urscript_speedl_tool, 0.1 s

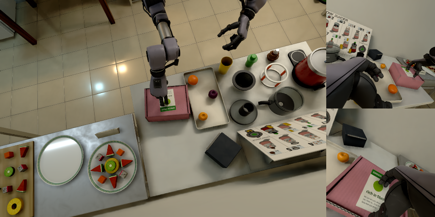R -75 826 335, 3 100 9, -2 9 -100, 72, tips 15 5 124, 25 91 125, 5 94 125, -11 40 66, -27 38 59. L 213 766 576, -82 53 -21, -25 0 97, 58, tips 15 -10 124, 24 -83 125, 5 -83 125, -11 -40 66, -27 -37 60. Base. Camera 938, -10 95 30, 99 10 0

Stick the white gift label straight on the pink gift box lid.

speedl(in_tool([-0.005, -0.009, 0.000, -0.04, -0.03, 0.00]), a=5) # right
rq_move(66) # right
set_thumb([0.000, 0.000, 0.000]) # right
set_index([0.000, 0.000, 0.000]) # right
set_middle([0.000, -0.014, 0.001]) # right
set_ring([0.000, 0.000, 0.000]) # right
set_little([0.000, 0.000, 0.000]) # right
speedl(in_tool([0.000, 0.000, 0.000, 0.00, 0.00, 0.00]), a=5) # left
rq_move(102) # left
set_thumb([0.000, 0.000, 0.000]) # left
set_index([0.000, 0.000, 0.000]) # left
set_middle([0.000, 0.000, 0.000]) # left
set_ring([0.000, 0.000, 0.000]) # left
set_little([0.000, 0.000, 0.000]) # left
set_base([0.000, 0.000, 0.00])
